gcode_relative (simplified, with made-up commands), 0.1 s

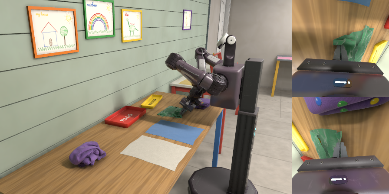R 349 -86 809, 48 3 -88, -88 0 -48, 2. L 351 51 809, 48 -3 -88, 88 0 48, 2. Base. Camera -280 1641 1486, 49 -82 -31, -86 -51 0

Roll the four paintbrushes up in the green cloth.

T1 G91 G1 X-1.3 Y0.3 Z-2.3 A-0.4 B-0.4 C0.0 S0.0
T2 G91 G1 X-1.3 Y-0.1 Z-1.8 A0.0 B0.0 C0.0 S0.0
